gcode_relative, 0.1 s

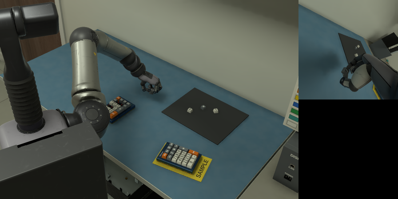R 381 -532 851, 0 -1 -100, -61 -79 1, 5, tips 15 26 90, 15 50 92, 6 37 57, -8 35 52. Base. Camera -682 65 1787, 68 -38 -62, -48 -88 1

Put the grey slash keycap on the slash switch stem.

G91 G1 X3.4 Y17.4 Z0.2 A-0.1 B-0.1 C-4.2 S1.7
